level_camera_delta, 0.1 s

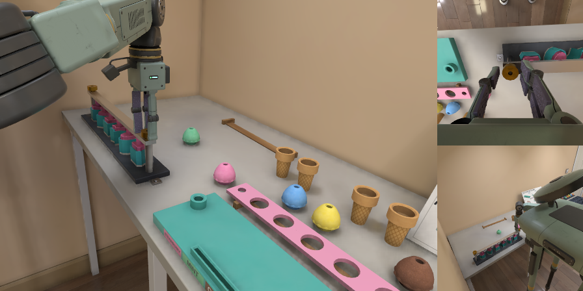R -142 247 630, 0 100 0, -54 0 84, 41. Base. Camera 370, 2 41 91, 100 -6 0

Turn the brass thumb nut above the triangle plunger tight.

R500500500500487500500 B500500500
